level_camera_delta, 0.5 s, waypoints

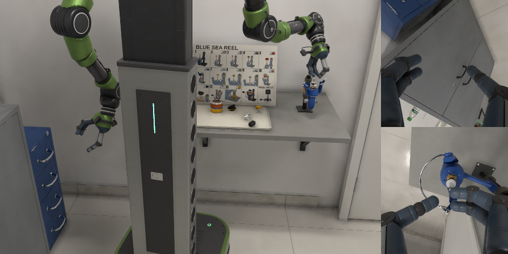R 554 599 1664, 5 99 -11, -28 12 95, 15, tips 0 -17 130, 12 15 130, -12 16 131. L -430 783 1432, -70 71 -5, 53 47 -70, 72, tips 0 45 145, 12 -44 146, -12 -44 146. Base. Camera 1567, 0 45 89, 100 0 0

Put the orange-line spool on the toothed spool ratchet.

R500478499500500500501t500500500i500500500m500500500 L500500500500500500501t500500500i500500500m500500500 B500500500
